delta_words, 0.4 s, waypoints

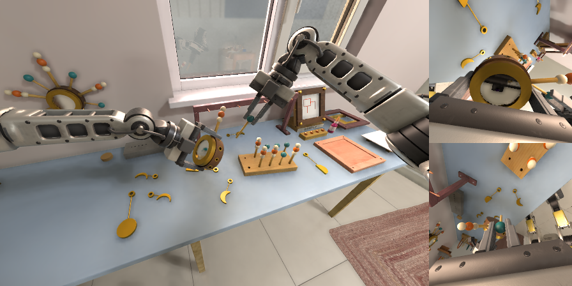R 112 217 391, -48 88 -8, 76 36 -55, 20. L -19 306 333, 73 64 22, 49 -73 49, 104. Base. Camera 487, 0 63 78, 100 0 0

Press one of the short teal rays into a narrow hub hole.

R left 21 up 26 near 20 tipnear 2 tipleft 6 close 20 L up 1 tipaway 0 close 10 B500500500
